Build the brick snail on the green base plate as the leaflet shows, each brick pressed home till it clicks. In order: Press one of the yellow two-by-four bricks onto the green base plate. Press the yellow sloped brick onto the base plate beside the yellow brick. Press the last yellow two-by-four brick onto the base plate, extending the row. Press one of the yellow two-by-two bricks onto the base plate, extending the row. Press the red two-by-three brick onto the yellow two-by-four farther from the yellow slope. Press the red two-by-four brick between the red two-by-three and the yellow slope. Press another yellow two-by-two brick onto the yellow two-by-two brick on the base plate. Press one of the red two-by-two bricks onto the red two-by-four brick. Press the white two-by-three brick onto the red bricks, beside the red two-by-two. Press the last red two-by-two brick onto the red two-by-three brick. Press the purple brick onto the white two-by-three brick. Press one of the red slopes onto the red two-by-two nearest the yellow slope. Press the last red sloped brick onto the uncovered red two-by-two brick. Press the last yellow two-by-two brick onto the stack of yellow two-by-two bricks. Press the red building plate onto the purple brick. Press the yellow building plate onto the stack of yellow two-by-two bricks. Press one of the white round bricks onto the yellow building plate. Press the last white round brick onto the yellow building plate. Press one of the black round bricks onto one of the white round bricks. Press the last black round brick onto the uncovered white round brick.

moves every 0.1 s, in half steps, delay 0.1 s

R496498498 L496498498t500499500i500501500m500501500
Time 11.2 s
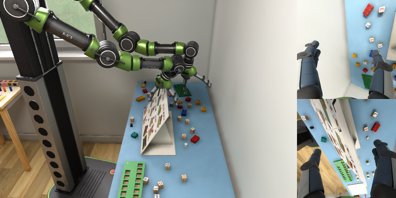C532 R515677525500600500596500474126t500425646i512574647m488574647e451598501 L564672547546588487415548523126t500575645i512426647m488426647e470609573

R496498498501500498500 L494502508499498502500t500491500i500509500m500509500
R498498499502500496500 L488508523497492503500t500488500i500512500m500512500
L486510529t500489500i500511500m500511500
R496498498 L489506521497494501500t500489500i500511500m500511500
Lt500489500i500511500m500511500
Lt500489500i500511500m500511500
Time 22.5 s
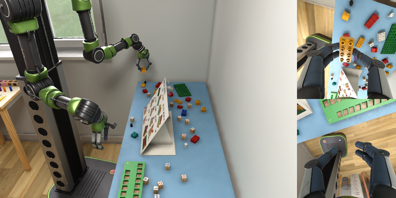C532 R443687454500600500474500403043t500469645i512530647m488530647e371633490 L484691662500600500600500507025t500520644i512478646m488478646e412634594

L498498499
hold
Lt500471486
B501500500
B507502497
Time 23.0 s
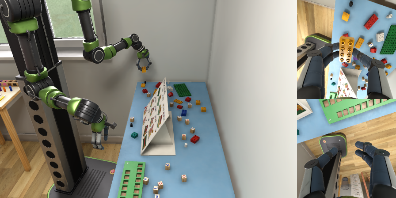C532 R443687454500600500474500403043t500469645i512530647m488530647e371633490 L484691662501600500600499507025t500520644i512478646m488478646e412634594

B519505491
B532509484
B543512479
B550513475
B554514474
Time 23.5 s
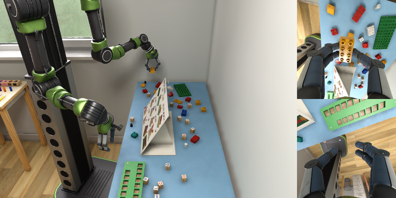C532 R453686451501600500469500405043t500469645i512530647m488530647e381633490 L505690656501600500600499502025t500520644i512478646m488478646e427634593

B553514475
B547512477
B538510480
B527507486
B514504493
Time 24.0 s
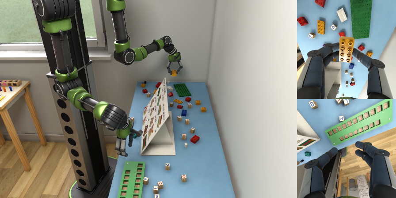C532 R473687443500600500461500408043t500469645i512530647m488530647e404633489 L542691643500600500600500494025t500520644i512478646m488478646e458634586

hold
hold
Lt500472487i500529487m500529487
hold
hold
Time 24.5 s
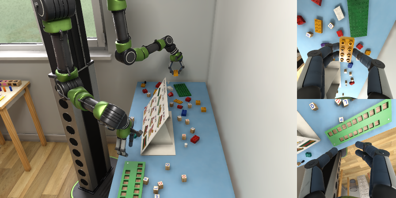C532 R472686443501600500460500408043t500469645i512530647m488530647e406633489 L543691643501600500600499493025t500520644i512478646m488478646e462634586

hold
hold
hold
hold
hold
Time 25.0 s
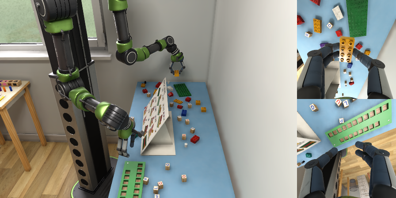C532 R474687443500600500460500408043t500469645i512530647m488530647e407633489 L544691642501600500600499493025t500520644i512478646m488478646e462634586

hold
hold
hold
R498500499 L498500499
R498508499e500510500 L498508499e500510500
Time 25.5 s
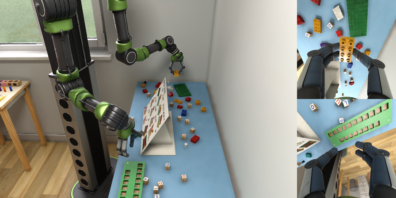C532 R474687442500600500460500408043t500469645i512530647m488530647e407633489 L544691642501600500600499493025t500520644i512478646m488478646e462634586

R498524499e500524500 L496524499e500524500
R498544499e500540500 L498542499e500540500
R498560499e500550500 L498558499e500550500
R498564499e500554500 L498562499e500554500
R498560499e500556500 L498560499e500556500
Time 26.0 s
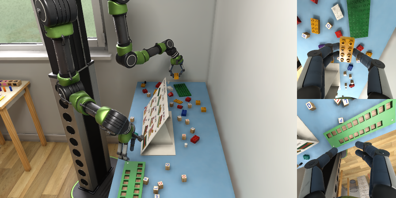C532 R474694442500600500460500408043t500469645i512530647m488530647e407638489 L544698642501600500600499493025t500520644i512478646m488478646e462639586

R498558501e500556500 L498556501e500556500
R498556501e500556500 L498556501e500556500
R498554501e500556500 L498554501e500556500
R498554499e500556500 L498554499e500556500
R498550499e500556500 L498548499e500556500
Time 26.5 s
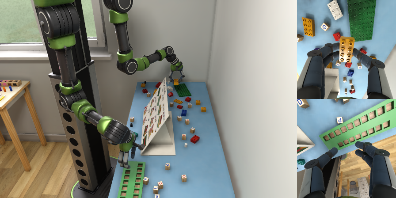C532 R474706443500600500460500408043t500469645i512530647m488530647e407651489 L544711642501600500600499493025t500520644i512478646m488478646e462652586

R498540499e500554500 L498538499e500554500
hold
hold
hold
hold
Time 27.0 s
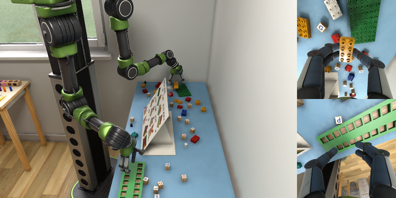C532 R474711443500600500460500408043t500469645i512530647m488530647e407658489 L544716642501600500600499493025t500520644i512478646m488478646e462659586

L499502502
L505504514500498500500
L513506530500494500500
L522512556499486502500
L531518579499480504500
L540524598500474506500
